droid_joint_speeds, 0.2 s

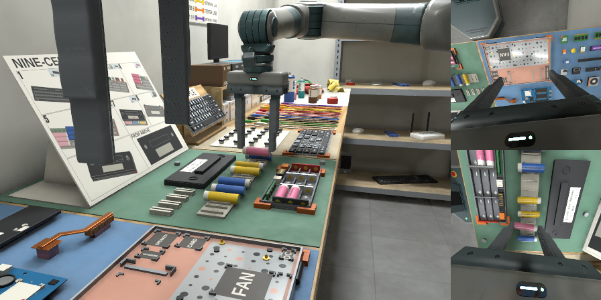R joints 96 26 -97 109 -87 85 0, 551 -73 57, 0 0 -100, 99 -15 0, 65. L joints -26 123 24 100 118 -80 22, 530 496 215, 0 0 -100, 0 100 0, 128. Torso joints 600. Base. Camera 376 781 277, 27 -93 -26, -96 -28 -1

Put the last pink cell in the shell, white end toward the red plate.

[0.05, -0.40, 0.04, 0.15, 0.06, -0.01, 2.00, 0.56, 0.00, 0.00, 0.00, -0.01, 0.00, 0.00, 0.00, 0.00, 0.000, 0.000, 0.000, 0.00]
